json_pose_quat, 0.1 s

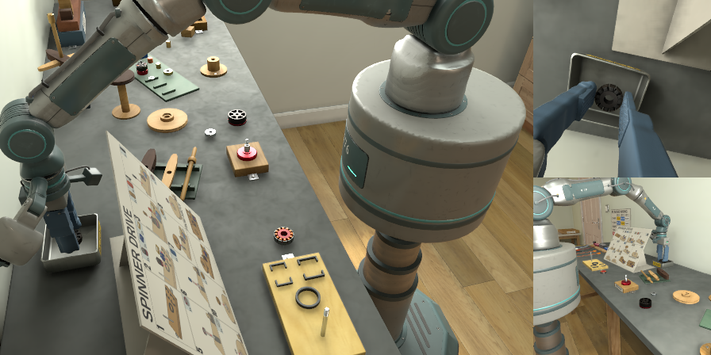R 739 140 41, -1 0 -100, -7 100 0, 38. Base. Camera 501 797 704, -14 -76 -64, -99 17 2
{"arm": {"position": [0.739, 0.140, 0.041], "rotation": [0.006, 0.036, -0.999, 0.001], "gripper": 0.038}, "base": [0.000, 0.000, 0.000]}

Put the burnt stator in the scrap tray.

{"arm": {"position": [0.739, 0.140, 0.023], "rotation": [0.004, 0.036, -0.999, 0.001], "gripper": 0.029}}
